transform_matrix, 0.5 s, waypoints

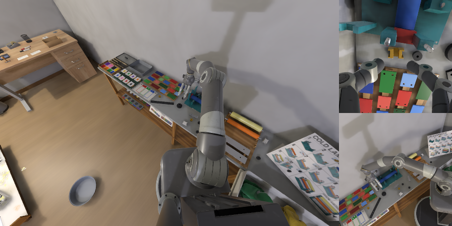R 790 -92 82, 0 0 -100, -80 61 0, 41, tips 0 -33 176, 30 125 157, 0 32 178, -30 124 157. Base. Camera 9 151 897, 54 -4 -84, -8 -100 0
matrix: -0.605 -0.796 -0.003 0.790 -0.796 0.605 -0.001 -0.092 0.003 0.001 -1.000 0.082; gripper: 0.041; thumb: 0.000 -0.033 0.176; index: 0.030 0.125 0.157; middle: 0.000 0.032 0.178; ring: -0.030 0.124 0.157
base: 0.000 0.000 0.000

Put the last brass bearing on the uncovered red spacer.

matrix: -0.605 -0.796 -0.002 0.790 -0.796 0.605 -0.001 -0.092 0.002 0.001 -1.000 0.022; gripper: 0.042; thumb: 0.000 -0.034 0.176; index: 0.030 0.124 0.157
